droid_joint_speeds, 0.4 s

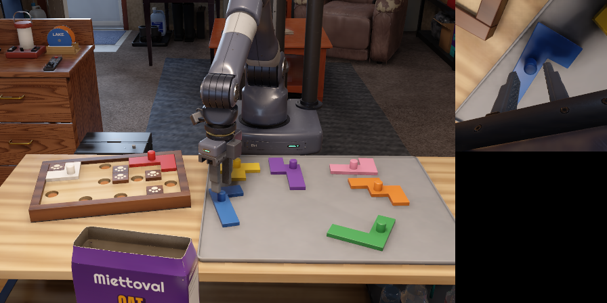R joints 12 45 70 0 65 108, 578 -110 920, 0 0 -100, -87 50 0, 36. Torso joints 480. Base. Camera 1685 -47 1548, -90 -4 -44, -4 100 -1

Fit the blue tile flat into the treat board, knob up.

[0.01, 0.10, 0.07, 0.01, -0.19, -0.01, 0.68, 0.000, 0.000, 0.000, 0.000]
